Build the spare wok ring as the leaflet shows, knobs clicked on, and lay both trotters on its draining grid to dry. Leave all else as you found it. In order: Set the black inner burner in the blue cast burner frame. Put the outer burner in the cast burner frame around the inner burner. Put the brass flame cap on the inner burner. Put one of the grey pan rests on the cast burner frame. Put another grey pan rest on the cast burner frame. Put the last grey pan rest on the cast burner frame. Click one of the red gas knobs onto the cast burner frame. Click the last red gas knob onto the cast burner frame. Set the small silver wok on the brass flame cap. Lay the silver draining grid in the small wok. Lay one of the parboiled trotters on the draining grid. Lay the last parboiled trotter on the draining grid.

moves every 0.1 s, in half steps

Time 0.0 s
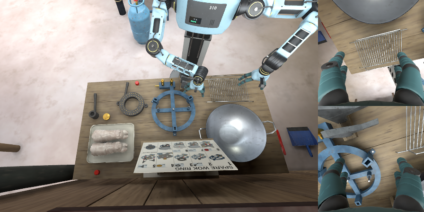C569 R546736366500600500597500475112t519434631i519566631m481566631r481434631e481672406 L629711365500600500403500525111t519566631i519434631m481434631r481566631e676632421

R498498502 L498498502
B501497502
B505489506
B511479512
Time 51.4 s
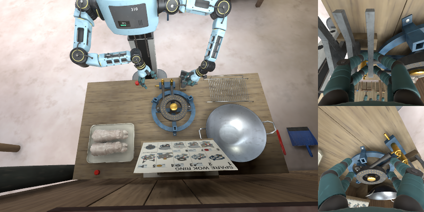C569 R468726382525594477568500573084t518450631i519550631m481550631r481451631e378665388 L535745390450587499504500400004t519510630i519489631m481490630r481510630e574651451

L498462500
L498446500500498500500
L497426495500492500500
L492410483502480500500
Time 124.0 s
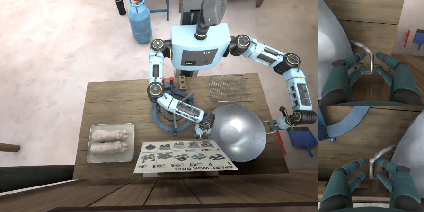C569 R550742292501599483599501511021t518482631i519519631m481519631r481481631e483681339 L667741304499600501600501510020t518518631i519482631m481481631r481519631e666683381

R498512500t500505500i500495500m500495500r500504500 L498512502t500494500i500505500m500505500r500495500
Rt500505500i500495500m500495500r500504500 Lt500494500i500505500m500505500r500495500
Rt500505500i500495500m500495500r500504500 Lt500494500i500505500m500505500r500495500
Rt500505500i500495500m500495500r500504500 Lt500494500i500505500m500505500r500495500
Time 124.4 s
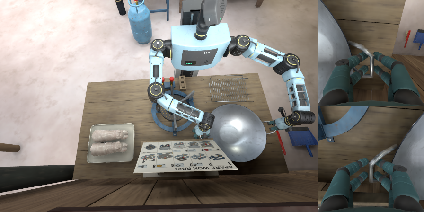C569 R550743292501599483599501511009t518488631i519513631m481513631r481486631e483682340 L667743304499600500600501510007t518511631i519487631m481487631r481513631e666684381

Rt500505500i500495500m500495500r500504500 Lt500494500i500505500m500505500r500495500
Rt500505500i500495500m500495500r500504500 Li500505500m500505500r500495500
Rt500505500i500495500m500495500r500504500 Li500505500m500505500r500495500
Ri500495500m500494500r500504500 Li500505500m500505500r500495500
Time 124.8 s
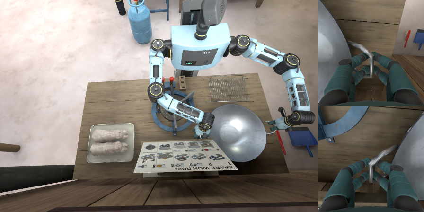C569 R550743292501599483599501511000t518493631i519508631m481509631r481490631e483682340 L667743304499600500599501510000t518506632i519492632m481492631r481507631e666684381

Rr500504500 Lt500488494i500517491m500516492r500485492
Rr500504500 Lt500492497i500510495m500509496r500492496
Rt500505498i500493497m500494497r500504498 Lt500490495i500514493m500513493r500488493
Rm500493497r500505498 Lt500473482i500536472m500535472r500465473
Ri500493497m500494497r500504498 Lt500469477i500542463m500540464r500460465
Rt500505498i500493497m500494497 Lt500474483i500536472m500534473r500466474
R498496502 L497494503t500474482i500537470m500535471r500465472
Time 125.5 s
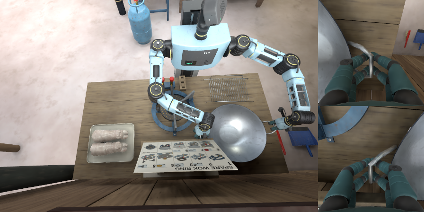C569 R550743292501599483599501511000t518495632i519507632m481505631r481493631e483682340 L667743304499600500600501510000t518503630i519494631m481495630r481505630e666684381

R498490502t500504498 L497488503t500470478i500541463m500539465r500461465
R502484510i500494497 L500484510t500470477i500542462m500540463r500460464
R507482521 L507482521t500469477i500543461m500541462r500460463
R516484535e504490499 L516482535t500467474i500544456m500542458r500458459
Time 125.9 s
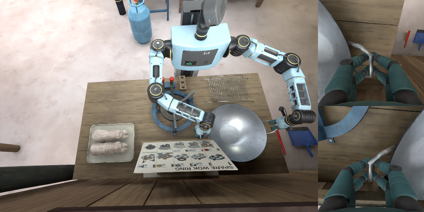C569 R551742293501599483599501511000t518494631i519507632m481505631r481492631e483681340 L668742305499600500600501510000t518503630i519494631m481495630r481504630e666683382

R524484552t500516491i500476485m500477486r500523486e506484499 L524482552t500465470i500547449m500545451r500456452
R525474556t500526482i500462470m500464471r500537472e508484498 L524474554t500463466i500548442m500546444r500454445
R519464547t500533474i500455455m500457457r500544457 L521464547
R511448530t500535470i500453448m500457451r500545452 L511446530
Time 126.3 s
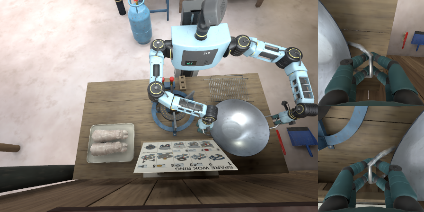C569 R555738301501599483599501511000t518497630i519506631m481500629r481495630e483679339 L672738313499600500600501510000t518502630i519494631m481495630r481504630e670682390

R503430516t501537467i500451441m500456445r500546445 L503426516
R499418506 L499416506
R497416503 L499416504
R498428502t500536468m500457446 L499428504
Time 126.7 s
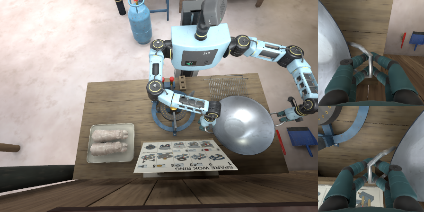C569 R555726301501599483599500511000t519497629i519506631m481500629r481495630e483674339 L672726314499600500599501510000t518502630i519494631m481496630r481503629e670680391

R498446502 L499446504
R498464502 L497464503r500456446
R497480503 L497478503
hold
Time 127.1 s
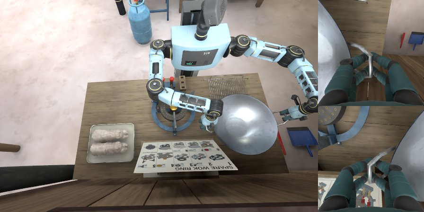C569 R556721301501599484599501511000t519497629i519506631m481500629r481495630e483672340 L672721314499600500599501510000t518502630i519494631m481496630r481502629e670679390

hold
hold
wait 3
R495494505
hold
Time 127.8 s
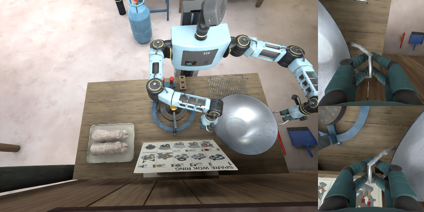C569 R555721301501599483599501511000t519497629i519506631m481500629r481495630e483672340 L672721314499600500599501510000t518502630i519494631m481496630r481502629e670679390

hold
hold
B499500500
B493503500
B482508501
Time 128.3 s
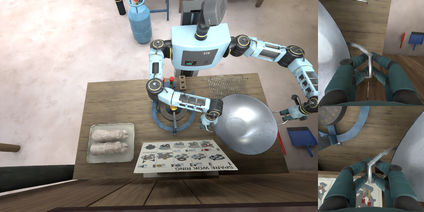C569 R555721302501599484599500511000t519497629i519506631m481500629r481495630e484671341 L672721314499600501600500510000t518502630i519494631m481496630r481502629e670679391

R500492508498502498500 B468514502
B457518502
B449522502
B444524502
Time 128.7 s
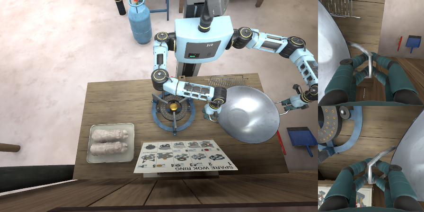C569 R564721320502599483599500511000t519497629i519506631m481500629r481495630e491671357 L680721333499600500599501511000t518502630i519494631m481496630r481502629e677678409

R494498499500500500500 B443524503
L496496499 B446523502
B453520502
B462516502
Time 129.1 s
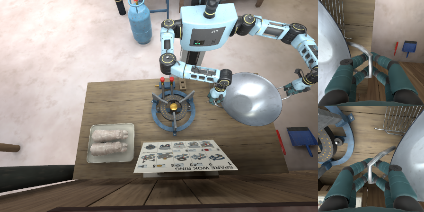C569 R573721343502599483599500512000t519497629i519506631m481500629r481495630e500672380 L690721357499600500599501511000t518502630i519494631m481496630r481502629e687679432

B473512502
B486506500
hold
hold
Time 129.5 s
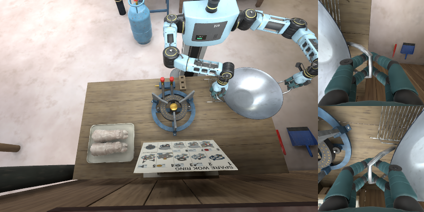C569 R577721351502599483599500512000t519497629i519506631m481500629r481495630e504672388 L693721365499600500599501511000t518502630i519494631m481496630r481502629e689679440

hold
hold
hold
hold
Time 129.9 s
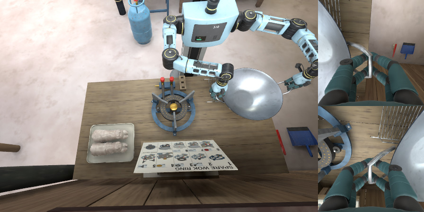C569 R576721350502599483599500512000t519497629i519506631m481500629r481495630e503672387 L693721364499600500599501511000t518502630i519494631m481496630r481502629e690679440

Lr500457447
R496496501
hold
hold
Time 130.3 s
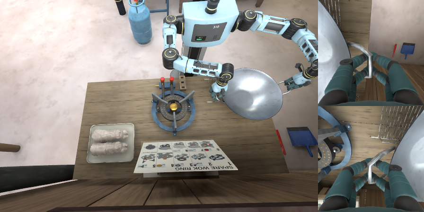C569 R576721350502599483599500512000t519497629i519506631m481500629r481495630e503672387 L693721364499600500599501511000t518502630i519494631m481495630r481502629e690679440

R497492505 L497492505
R493484504 L495486503
R486474501 L490478502
R478460501498502500500 L482462500
